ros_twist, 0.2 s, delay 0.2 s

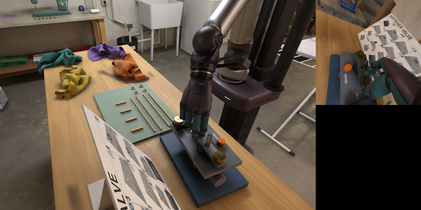R 509 297 126, 2 3 -100, 67 74 3, 26, tips 15 26 125, 24 66 126, 7 68 125, -10 40 66, -22 39 59. Base. Camera 793 585 492, -38 -71 -59, -89 46 1

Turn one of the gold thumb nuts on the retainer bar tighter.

twist: {linear: {x: -0.003, y: 0.001, z: 0.000}, angular: {x: 0.00, y: 0.00, z: -0.31}}
gripper: {position: 0.006}
thumb: {thumb_x: 0.009, thumb_y: 0.116, thumb_z: -0.027}
index: {index_x: -0.008, index_y: -0.051, index_z: -0.012}
middle: {middle_x: -0.005, middle_y: -0.023, middle_z: -0.017}
ring: {ring_x: 0.001, ring_y: 0.001, ring_z: -0.009}
little: {little_x: 0.004, little_y: 0.005, little_z: -0.010}
cmd_vel: {linear: {x: 0.000, y: 0.000}, angular: {z: 0.00}}
